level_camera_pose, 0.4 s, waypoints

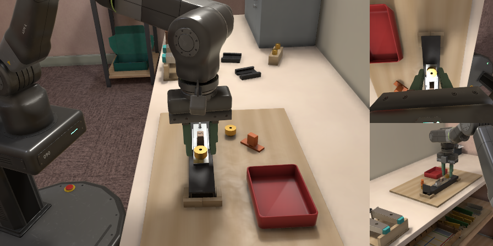R 7 407 553, 0 100 0, -100 -1 -5, 35. Camera 482, -3 53 85, 100 6 0
R502602388500600500400499495035

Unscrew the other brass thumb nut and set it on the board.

R502602388499600500433499575035
